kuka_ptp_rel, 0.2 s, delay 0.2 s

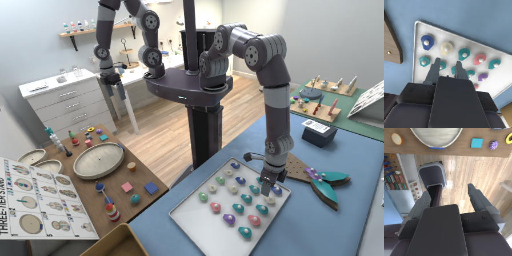R joints 27 -9 32 130 0 27 -27, 260 -288 1099, 0 0 -100, 0 -100 0, 94. L joints 59 47 37 79 -1 17 27, 264 528 880, 0 1 -100, 100 -8 0, 38. Torso joints 836. Base. Camera 753 564 1489, -65 -49 -58, -55 83 -8

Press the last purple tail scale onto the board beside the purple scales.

L: PTP_REL {A1 -6.73, A2 1.57, A3 -1.36, A4 -2.05, A5 -0.20, A6 1.93, A7 8.24}
